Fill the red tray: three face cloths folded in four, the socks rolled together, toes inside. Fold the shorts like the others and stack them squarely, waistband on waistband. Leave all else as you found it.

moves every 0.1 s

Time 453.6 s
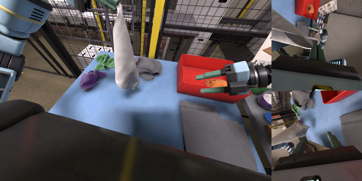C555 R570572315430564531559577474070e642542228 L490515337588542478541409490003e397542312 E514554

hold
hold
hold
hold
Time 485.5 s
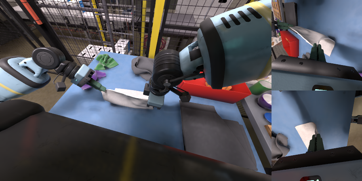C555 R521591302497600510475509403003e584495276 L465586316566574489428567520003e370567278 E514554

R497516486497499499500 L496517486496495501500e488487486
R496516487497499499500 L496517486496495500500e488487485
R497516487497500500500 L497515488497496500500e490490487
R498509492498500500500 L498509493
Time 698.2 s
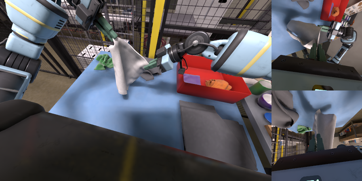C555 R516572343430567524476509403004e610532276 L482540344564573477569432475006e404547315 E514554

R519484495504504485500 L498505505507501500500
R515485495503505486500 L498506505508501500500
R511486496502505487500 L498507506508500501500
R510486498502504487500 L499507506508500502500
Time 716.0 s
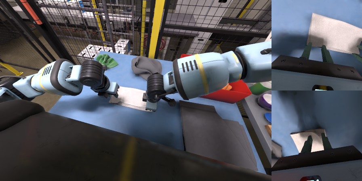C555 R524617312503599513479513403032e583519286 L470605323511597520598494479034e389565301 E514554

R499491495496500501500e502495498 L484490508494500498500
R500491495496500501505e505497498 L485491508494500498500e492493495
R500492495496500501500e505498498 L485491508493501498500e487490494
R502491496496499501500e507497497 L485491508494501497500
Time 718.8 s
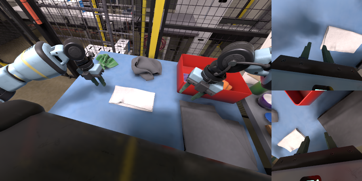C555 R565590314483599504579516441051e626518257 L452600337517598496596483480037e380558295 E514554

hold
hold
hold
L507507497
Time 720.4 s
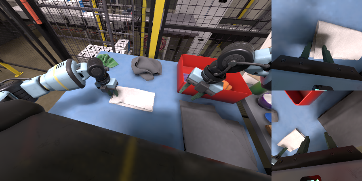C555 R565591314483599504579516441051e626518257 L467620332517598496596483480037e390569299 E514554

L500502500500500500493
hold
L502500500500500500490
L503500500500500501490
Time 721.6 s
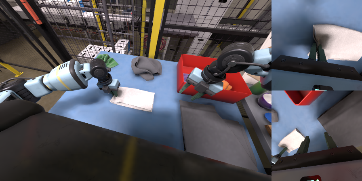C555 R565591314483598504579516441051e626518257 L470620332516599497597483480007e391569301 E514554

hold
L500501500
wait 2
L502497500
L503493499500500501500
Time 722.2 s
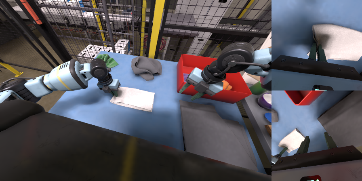C555 R565591314483599504579516441051e626518257 L470620332516599497597483480006e392569301 E514554

L504491499
L505490499500500501500
L504490499500500502500
L505490499500500502500
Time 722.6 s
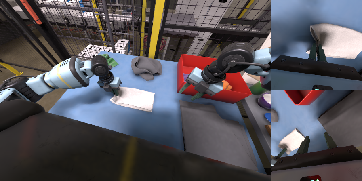C555 R565591314483599504579516441051e626518257 L472616331514599497597486480006e394568303 E514554

L508487499500500502500
L511484498501500503500
L512483497501501504500
L511485497501501503500
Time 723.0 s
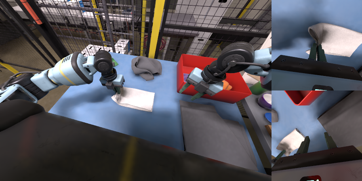C555 R565591314483599504579516441051e626518257 L476609330510599498597490479006e399567307 E514554

L507491499500500502500
L502497500
hold
hold
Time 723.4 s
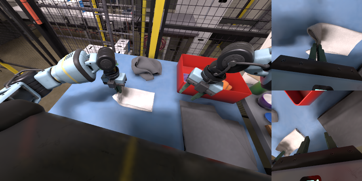C555 R565591314483599504579516441051e626518257 L478607330508600498598492479006e402566308 E514554

L507495498501500502500
L514490496501500503500
L517489496501500504500
L516489497500500504500e519489512
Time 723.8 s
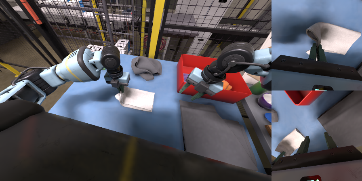C555 R565591314483599504579516441051e626518257 L483603329504600499598496480006e408566312 E514554

L515489497500500504500e518481513
L516489496501500504500e518479513
R500500500 L518493495501500504500e520484511
L520497495501500504500e523490509
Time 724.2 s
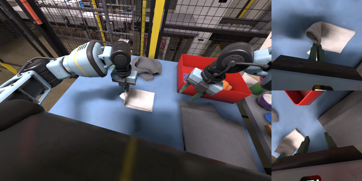C555 R565591314483599504579516441051e626518257 L490599327498600500598502480006e416558317 E514554

L521499495501500503500e524489509
L521500495500500503500e524487508
L520499495500500504500e525489507
L521499495501501504500e526488506
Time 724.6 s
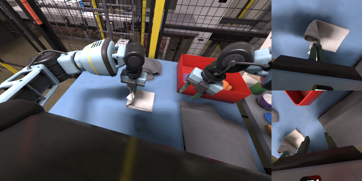C555 R565591314483599504579516441051e626518257 L499599325493600501598507480006e427553321 E514554

L521504495501500503500e525489504
L521507495501500503500e524494502
L519511495501500503500e525501501
L519511495501500503500
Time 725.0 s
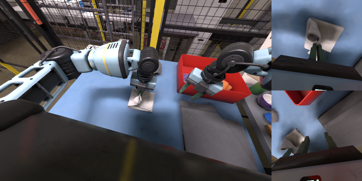C555 R565591314483599504579516441051e626518257 L508602323488599502597512480006e438550322 E514554

L520510495501500503500
L520510496500500503500
L516511497500500502500
L511512497
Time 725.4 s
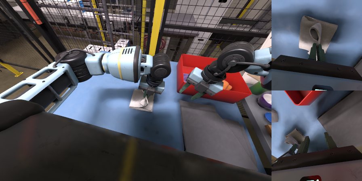C555 R565591314483599504579516441051e625518257 L517606321484599503597517480006e449552321 E514554

L509512498501500501500
L508511498
L509511498
L509511498500500501500
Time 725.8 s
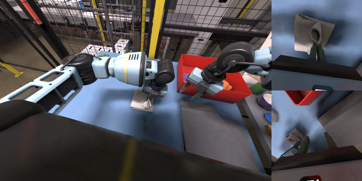C555 R565591314483599504579516441051e626518257 L520612321483598504596518480006e453555320 E514554

L509511497
L509510498500500501500
L505506499
hold
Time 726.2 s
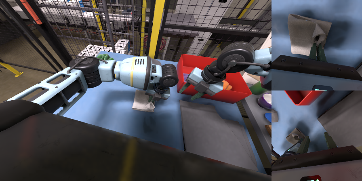C555 R565591314483599504579516441051e625518257 L524616320481598503596519480006e458557318 E514554

L500501500
hold
L500500500500500500510
L500499500500500499505
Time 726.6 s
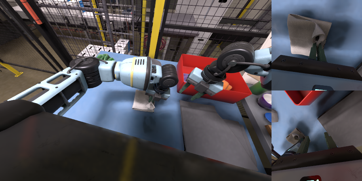C555 R565591314483598504579516441051e626518257 L524616320481598503596519480012e458557318 E514554

L501498500500500498509
L502498500500500498500
L502498499499500497517
L502497499499500497500
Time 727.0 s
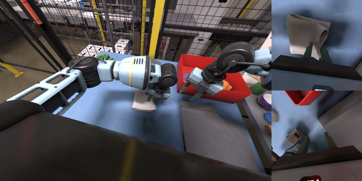C555 R565591314483598504579516441051e626518257 L525615320485599503597515480032e456557319 E514554

L501497500499500497510
L502498500499500497500
L501497500500500497500
L500489500500500497500
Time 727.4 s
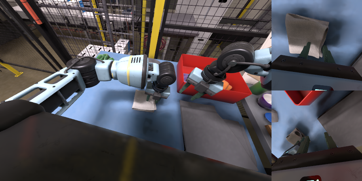C555 R565591314483598504579516441051e626518257 L525614319489599502597511480042e454557319 E514554

L499480500499500497500e493488504
L498476500499500497500
L495477502500501497503
L483481509500504497500
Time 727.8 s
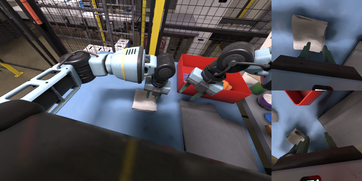C555 R565591314483598504579516441051e626518257 L524604320494600502598506479045e451553321 E514554

L470485516501507498500
L464488519502507498500
L464487519503508498500
L464487519503508498500
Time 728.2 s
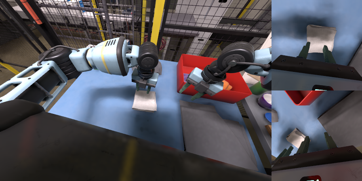C555 R565591314483598504579516441051e626518257 L510598327498600505595503469045e434550322 E514554

L464487519502508499500e462489497
L464487520502508499500e463489495
L467489518502507498500e465492493
L480494511501504499500
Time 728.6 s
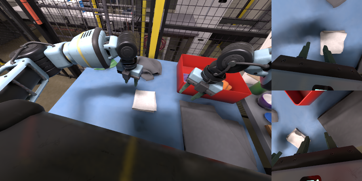C555 R565591314483598504579516441051e626518257 L494593335502600508591502458045e418546320 E514554

hold
L500500500
hold
R498500500500499500500 L497499502
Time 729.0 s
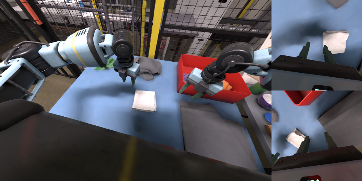C555 R565591314483598504579516441051e625518257 L492592336502600508590502457045e416546319 E514554

R491503501501496500500 L486499509500495498500
R484506502501493500500 L473499517501490497500
R481507503501492499500e488499514 L466500521501488496500
R481508503501492500500e488498513 L466500522501488496500
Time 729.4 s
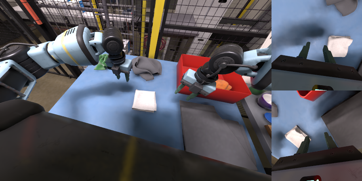C555 R559593315483599504584516449051e622518261 L482592343505599510595499468045e407546316 E514554

R481508502502492500500e489503513 L467499521501488496500
R481507502502492500500e490504512 L467498521501488496497
R480507503501492500500e488502513 L467498521501488496500
R481509502501492499500 L466501521500488497500
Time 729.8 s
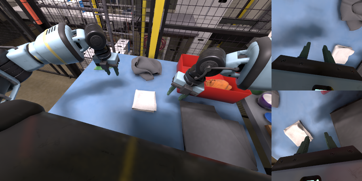C555 R550597315483598504590517460051e617519267 L468591352509599512599493486042e395546310 E514554

R481507503502492500500 L466498522501488497500
R481508502501492500500 L467499521501489496500
R481507502501492500500 L467499521501489496500
R482507503501492500500 L466500521501488496500e485495489
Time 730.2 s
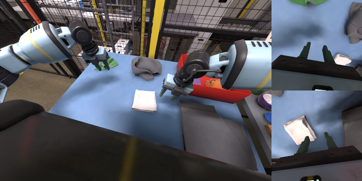C555 R542600317483599503594517472051e611521273 L453591361512598515599487503042e387546305 E514554

R485509502501494500500 L468504521500487496500
R488510501501497501500 L470507521499487495500
R489511501501498501500 L471510520498487495500
R489512501500498501500 L470510520499487495500
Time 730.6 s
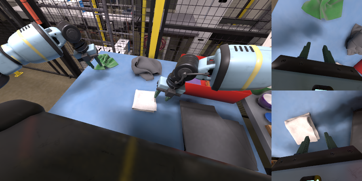C555 R536604317482598504596518478051e607524276 L439593370516597516595480523042e383546301 E514554

R490511502500497501500 L470511520499487495500
R490511501 L470510521498487495500
R489511501501498500500 L470510521498487495500
R489511502501497501500e489504507 L471510520499487495500
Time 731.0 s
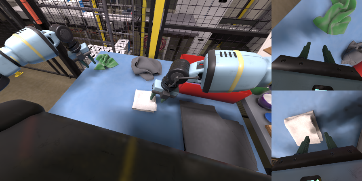C555 R531609318481598503597519482051e604528279 L426598379521596517587474542042e382548300 E514554

R489511501500497501500 L470510520499487495500
R491512500500498501500 L472509519499488495500
R494514501 L483506512499493497500
R498515501
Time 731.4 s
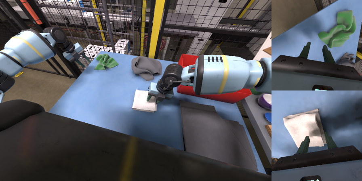C555 R528615318480598503597520485051e600531281 L415602386525595518577469556042e384550301 E514554

R500515500
R501514500
R500509499
R500503500500500500492
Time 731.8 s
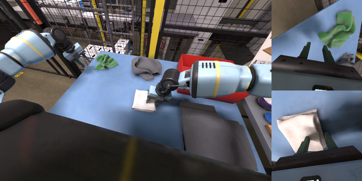C555 R527620318480598503597521485051e600534282 L415602386524595519577469556042e384550301 E514554

R499501500
R498501500500500501490
R497501500501500502500
R497501500501500502492
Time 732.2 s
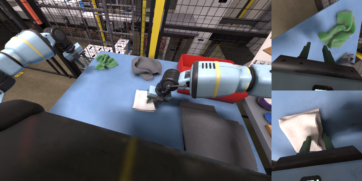C555 R527620318478597504596522485040e600535282 L415602386524595519577469556042e384549301 E514554

R497501501500500502500
R498501501500500502492
R497501500
R497501500500500500490
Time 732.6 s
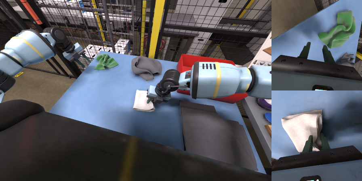C555 R525620319475597504596525486026e600535282 L415602386524595519577469556042e384549301 E514554

R496501500500500500490
R497501500
hold
hold
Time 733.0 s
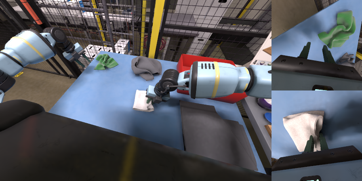C555 R524620319475597504596525486019e599535282 L415602386524595519577470556042e384550301 E514554

R499502500499500500490
hold
R500503500500500500500
hold
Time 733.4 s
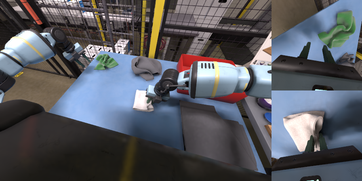C555 R524620319475597504596525485016e599536282 L415602386524595519577469556042e384550301 E514554

R500502500500500500492
hold
hold
R500503500
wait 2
R498497500500500499500
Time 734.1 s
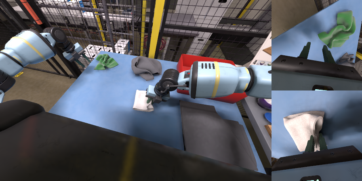C555 R524619319475597504596526485016e600536282 L415602386524595519577469556042e384550301 E514554

R496491501499500498500
R494487501499500497500
R495486500
R495485500500500498500
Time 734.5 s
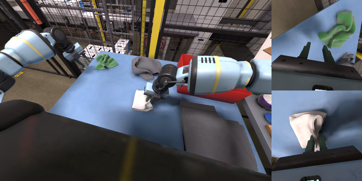C555 R522614319478597503596522485015e597532283 L415602386524595519577469556042e384549301 E514554

R495485500500501498500
R493484502501502498500e492485502
R491482502501503498500
R491481502501504497500
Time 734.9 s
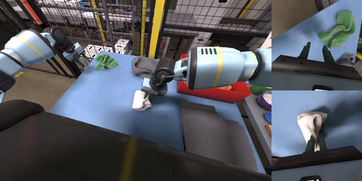C555 R518606320481598505596520482015e594527284 L415602386524595519577469556042e384549301 E514554

R491481502501504497500
R491482503502504498500
R491483502501504498500
R494489501
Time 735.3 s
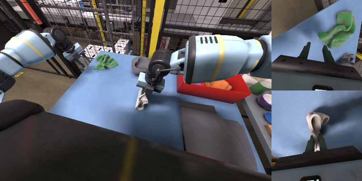C555 R515599321485598508596517477015e590521285 L415602386524595519577469556042e384550301 E514554

R498497500500501499500
hold
hold
hold
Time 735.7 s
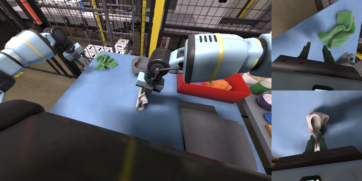C555 R514598321485599508596516477015e589520285 L415602386524595519577470556042e384550301 E514554

hold
hold
hold
hold
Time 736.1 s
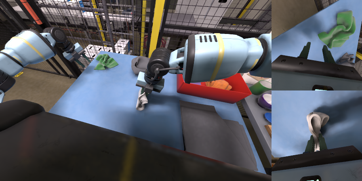C555 R514599321485599508596516477015e589520285 L415602386524595519577470556042e384550301 E514554

hold
hold
hold
hold
hold
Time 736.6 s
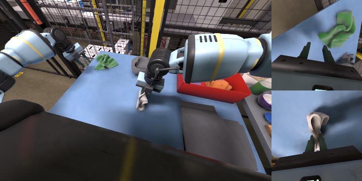C555 R514599321485599508596516477015e589520285 L415602386524595519577469556042e384550301 E514554

R501488504503507499500
R502477507505513497500
R503473507505514496500
R502474506506514497500e493475494
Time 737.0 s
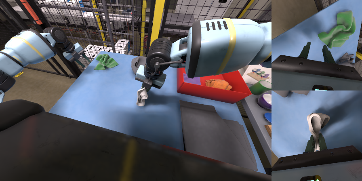C555 R515589323491598517591515461015e588514283 L415602386524595519577469556042e384549301 E514554

R502474507506514497500e491475494
R504474507505514497500 L500500500
R510477508504515498500
R517482509504515499500
